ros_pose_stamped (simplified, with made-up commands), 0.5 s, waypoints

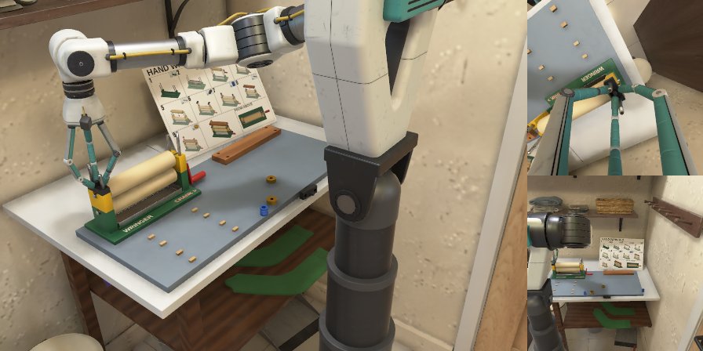R 602 126 158, 0 3 -100, 86 51 1, 14, tips 0 -14 199, 12 7 199, -12 7 199. Base. Camera -306 624 706, 56 -67 -49, -77 -63 -3
pose: {position: {x: 0.6019, y: 0.1264, z: 0.1579}, orientation: {x: -0.495, y: -0.869, z: -0.013, w: 0.008}}
gripper: {position: 0.0144}
thumb: {thumb_x: 0.0000, thumb_y: -0.0137, thumb_z: 0.1986}
index: {index_x: 0.0117, index_y: 0.0067, index_z: 0.1989}
middle: {middle_x: -0.0119, middle_y: 0.0066, middle_z: 0.1989}
base: {forward: 0.0000, left: 0.0000, turn_left: 0.000}

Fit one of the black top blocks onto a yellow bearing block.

pose: {position: {x: 0.6017, y: 0.1266, z: 0.1578}, orientation: {x: -0.495, y: -0.869, z: -0.013, w: 0.008}}
gripper: {position: 0.0000}
thumb: {thumb_x: 0.0000, thumb_y: -0.0108, thumb_z: 0.1974}
index: {index_x: 0.0050, index_y: 0.0032, index_z: 0.1962}
middle: {middle_x: -0.0070, middle_y: 0.0039, middle_z: 0.1968}
base: {forward: 0.0000, left: 0.0001, turn_left: 0.000}
